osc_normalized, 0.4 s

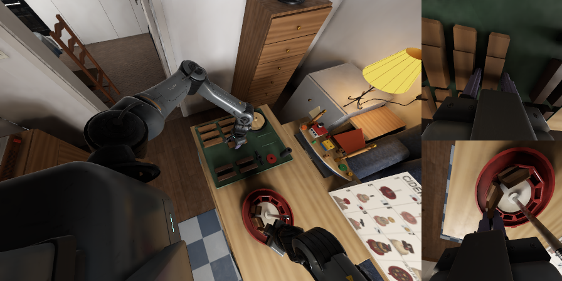R 379 -96 144, 1 0 -100, 81 58 1, 11. L 446 367 21, 0 0 -100, 2 -100 0, 47. Base. Camera 180 59 825, 14 42 -90, 95 -32 0

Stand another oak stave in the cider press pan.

[0.000, 0.000, 0.000, 0.000, 0.000, 0.000, 0.36, 0.000, 0.000, -0.004, 0.000, 0.000, 0.000, 0.99, 0.000, 0.000, 0.000]
